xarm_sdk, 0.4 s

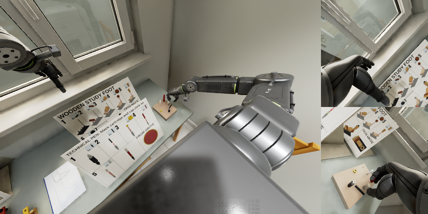R 433 -379 133, 2 0 -100, 87 49 2, 20, tips 13 23 104, 20 55 105, 5 56 105, -8 34 56, -18 33 50. L 564 75 442, 0 0 -100, -100 0 0, 81, tips 13 10 103, 18 -89 104, 3 -90 105, -11 -90 102, -24 -88 86. Base. Head -36 55. Camera 111 -44 710, 46 -33 -82, -59 -81 0
right.set_servo_cartesian([432.6, -378.5, 132.7, 179.1, 0.4, 119.4])
right.set_gripper_position(216)
right.move_thumb(13.0, 22.9, 104.3)
right.move_index(20.2, 55.5, 105.0)
right.move_middle(5.0, 56.4, 104.9)
right.move_ring(-8.4, 33.5, 55.5)
right.move_little(-18.0, 32.5, 50.1)
left.set_servo_cartesian([563.5, 74.7, 442.1, 179.9, 0.1, -90.0])
left.set_gripper_position(850)
left.move_thumb(12.6, 10.3, 103.3)
left.move_index(17.7, -89.1, 104.2)
left.move_middle(3.3, -89.6, 105.2)
left.move_ring(-10.5, -90.1, 102.1)
left.move_little(-23.7, -87.9, 85.7)
base.move(0.0, 0.0, 0.0)
head.move(-36.1, 55.3)

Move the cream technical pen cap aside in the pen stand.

right.set_servo_cartesian([463.6, -381.0, 137.0, 176.8, 2.4, 116.9])
right.set_gripper_position(215)
right.move_thumb(13.1, 22.7, 104.4)
right.move_index(19.9, 55.2, 104.8)
right.move_middle(5.0, 55.7, 104.5)
right.move_ring(-8.4, 34.1, 55.4)
right.move_little(-17.7, 32.5, 49.9)
left.set_servo_cartesian([563.6, 74.6, 442.0, 179.8, 0.1, -90.0])
